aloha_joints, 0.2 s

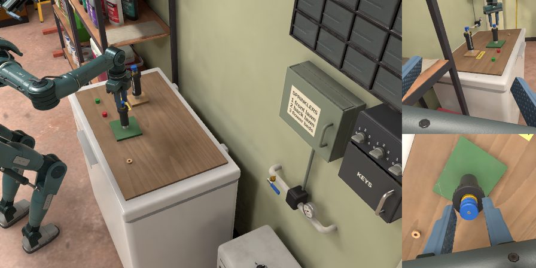R joints 60 97 -59 100 -86 90 -104, 338 -535 154, 0 1 -100, 95 32 0, 33. L joints 25 38 7 98 -57 89 -78, 438 229 278, 7 -99 -7, -91 -4 -41, 110. Torso joints 341. Base. Camera -461 -1615 1142, 57 48 -66, 65 -76 1
[0.440, 0.665, 0.122, 1.717, -0.997, 1.558, -1.360, 1.00, 1.052, 1.695, -1.036, 1.753, -1.500, 1.577, -1.816, 0.30, 0.341, 0.000, 0.000, 0.000]

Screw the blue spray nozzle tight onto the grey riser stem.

[0.440, 0.664, 0.122, 1.717, -0.997, 1.558, -1.360, 1.00, 1.046, 1.695, -1.033, 1.752, -1.499, 1.574, -1.939, 0.00, 0.341, 0.000, 0.000, 0.000]
